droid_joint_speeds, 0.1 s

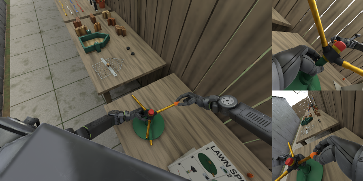R joints 53 47 -85 85 136 -33 -4, 475 -85 207, -46 76 -47, 89 39 -23, 6, tips 10 31 103, 21 49 105, 5 51 105, -9 36 47, -19 35 42. L joints 3 20 -34 62 143 -52 -46, 390 38 99, -19 -98 -4, -98 20 -1, 16, tips 13 -25 104, 21 -53 105, 5 -53 105, -9 -36 47, -18 -35 43. Torso joints 910. Base. Camera 121 22 768, 52 19 -83, 33 -94 0

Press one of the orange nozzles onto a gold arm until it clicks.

[0.00, 0.00, 0.00, -0.01, 0.00, 0.00, 0.00, 1.00, -0.005, -0.029, 0.018, 0.005, 0.015, -0.002, 0.000, 0.010, -0.004, 0.000, 0.000, 0.000, 0.000, 0.000, 0.000, 0.00, 0.00, 0.00, -0.01, 0.00, -0.01, 0.00, 0.99, 0.000, 0.000, 0.000, 0.000, 0.000, 0.000, 0.000, 0.000, 0.000, 0.000, 0.000, 0.000, 0.000, 0.000, 0.000, 0.001, 0.000, 0.000, 0.00]
